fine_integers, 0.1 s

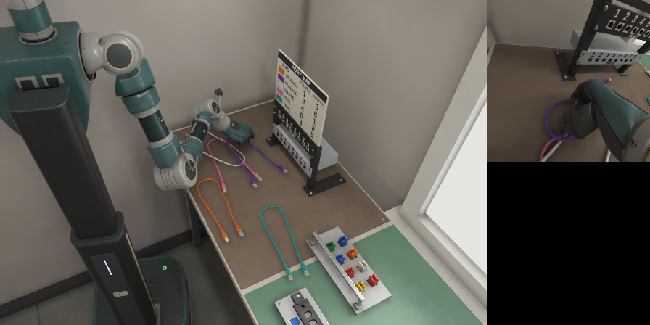R 270 -491 848, 32 -8 -94, -33 -94 -4, 7, tips 17 31 107, 18 63 108, 6 43 75, -10 41 66, -21 39 60. Base. Camera -835 -306 1908, 67 -12 -73, -18 -98 0
26991,-49121,84791,30304,-5276,5214,742,1742,3084,10680,1766,6325,10795,607,4327,7457,-965,4067,6612,-2087,3941,5990,0,0,0

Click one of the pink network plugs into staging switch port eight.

27014,-49078,84238,30570,-5096,5114,375,1742,3241,10670,1866,5825,10795,602,4336,7505,-971,4089,6609,-2065,3935,5997,4,-1,-1
